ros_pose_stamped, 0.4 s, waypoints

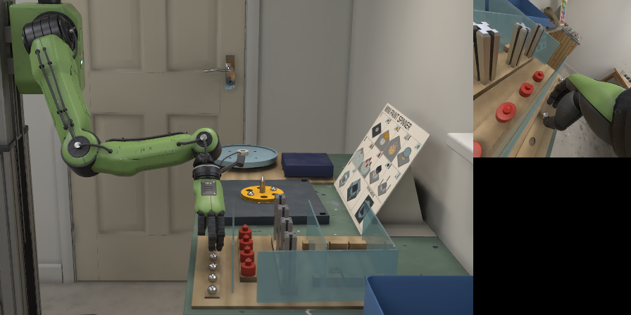R 466 -526 57, 0 0 -100, -2 -100 0, 27, tips 15 26 125, 24 68 125, 7 68 126, -10 40 66. Base. Camera 368 -1885 627, 10 96 -27, 99 -10 1
pose: {position: {x: 0.4662, y: -0.5256, z: 0.0566}, orientation: {x: -1.000, y: 0.008, z: 0.002, w: 0.000}}
gripper: {position: 0.0271}
thumb: {thumb_x: 0.0151, thumb_y: 0.0258, thumb_z: 0.1246}
index: {index_x: 0.0238, index_y: 0.0678, index_z: 0.1253}
middle: {middle_x: 0.0065, middle_y: 0.0680, middle_z: 0.1257}
ring: {ring_x: -0.0097, ring_y: 0.0404, ring_z: 0.0657}
base: {forward: 0.0000, left: 0.0000, turn_left: 0.000}

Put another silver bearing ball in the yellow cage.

pose: {position: {x: 0.4649, y: -0.5253, z: 0.0269}, orientation: {x: -1.000, y: -0.031, z: -0.001, w: 0.000}}
gripper: {position: 0.0279}
thumb: {thumb_x: 0.0150, thumb_y: 0.0259, thumb_z: 0.1246}
index: {index_x: 0.0237, index_y: 0.0671, index_z: 0.1252}
middle: {middle_x: 0.0065, middle_y: 0.0689, middle_z: 0.1257}
ring: {ring_x: -0.0098, ring_y: 0.0397, ring_z: 0.0651}
